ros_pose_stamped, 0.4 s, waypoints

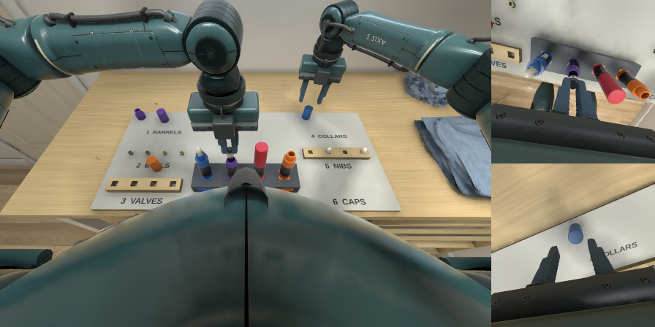R 592 -204 94, -1 0 -100, -17 -99 0, 46. L 344 35 165, 0 -1 -100, 1 -100 1, 11. Base. Head 0 57. Camera 99 0 481, 54 0 -84, 0 -100 0
right_pose: {position: {x: 0.5922, y: -0.2035, z: 0.0943}, orientation: {x: -0.996, y: 0.086, z: 0.003, w: 0.002}}
right_gripper: {position: 0.0457}
left_pose: {position: {x: 0.3439, y: 0.0350, z: 0.1655}, orientation: {x: 1.000, y: 0.004, z: 0.002, w: 0.003}}
left_gripper: {position: 0.0109}
base: {forward: 0.0000, left: 0.0000, turn_left: 0.000}
head: {pan: 0.002, tilt: 0.999}

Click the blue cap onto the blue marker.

right_pose: {position: {x: 0.5973, y: -0.2088, z: 0.0795}, orientation: {x: -0.996, y: 0.086, z: 0.000, w: 0.001}}
left_pose: {position: {x: 0.3440, y: 0.0349, z: 0.1647}, orientation: {x: 1.000, y: 0.003, z: 0.002, w: 0.003}}
left_gripper: {position: 0.0003}
base: {forward: -0.0002, left: -0.0001, turn_left: 0.000}
